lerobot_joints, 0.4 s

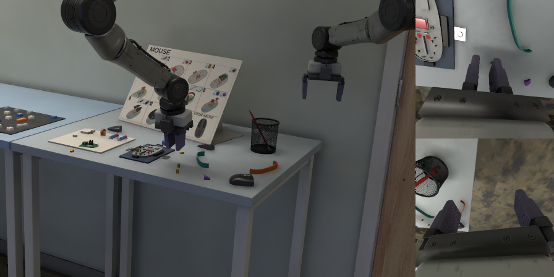R joints -57 7 2 133 5 -76 29, 54 -265 197, 0 0 -100, -43 -90 1, 94. L joints -22 43 -61 105 -8 -46 26, 64 196 63, 16 -17 -97, -74 -67 0, 20. Torso joints 701. Base. Camera -1479 734 542, 89 -37 -27, -36 -93 6
{"right_j1.pos": -56.7, "right_j2.pos": 6.7, "right_j3.pos": 1.9, "right_j4.pos": 132.8, "right_j5.pos": 5.1, "right_j6.pos": -76.3, "right_j7.pos": 29.1, "right_grip.pos": 100, "left_j1.pos": -21.7, "left_j2.pos": 42.7, "left_j3.pos": -60.6, "left_j4.pos": 105.0, "left_j5.pos": -7.7, "left_j6.pos": -45.8, "left_j7.pos": 25.7, "left_grip.pos": 22, "t1.pos": 701.0, "forward.pos": 0.0, "left.pos": 0.0, "turn_left.pos": 0.0}

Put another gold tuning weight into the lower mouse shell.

{"right_j1.pos": -56.7, "right_j2.pos": 6.7, "right_j3.pos": 1.8, "right_j4.pos": 132.9, "right_j5.pos": 5.1, "right_j6.pos": -76.3, "right_j7.pos": 29.1, "right_grip.pos": 100, "left_j1.pos": -23.3, "left_j2.pos": 39.8, "left_j3.pos": -60.7, "left_j4.pos": 101.5, "left_j5.pos": -11.1, "left_j6.pos": -44.4, "left_j7.pos": 26.8, "left_grip.pos": 22, "t1.pos": 700.6, "forward.pos": 0.0, "left.pos": 0.0, "turn_left.pos": 0.0}
